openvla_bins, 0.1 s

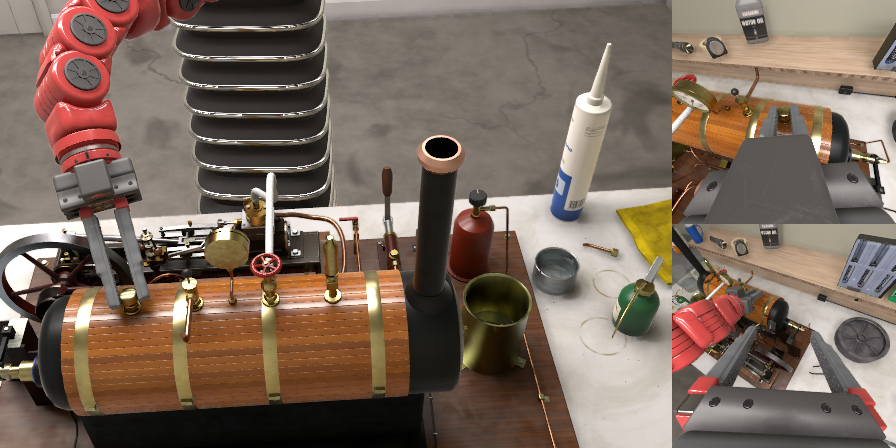R -449 -131 793, 49 87 1, -85 48 -21, 80. L -215 71 795, 32 92 -21, -94 27 -21, 17. Camera 1782, -3 -70 -72

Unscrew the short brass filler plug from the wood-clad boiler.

128 129 128 128 128 128 255 128 129 128 128 136 136 103
